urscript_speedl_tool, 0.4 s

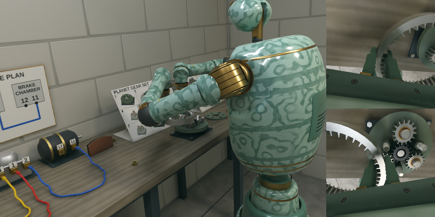R 71 420 1361, 0 100 1, 48 -1 88, 18. L -28 421 1241, -1 100 1, 76 0 65, 17. Base. Camera 557, -2 28 96, 100 9 0

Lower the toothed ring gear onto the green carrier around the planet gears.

speedl(in_tool([-0.027, 0.184, 0.002, 0.00, 0.00, 0.03]), a=5) # right
rq_move(255) # right
speedl(in_tool([0.046, 0.182, 0.002, -0.01, -0.01, 0.05]), a=5) # left
rq_move(255) # left
set_base([0.000, 0.000, 0.000])
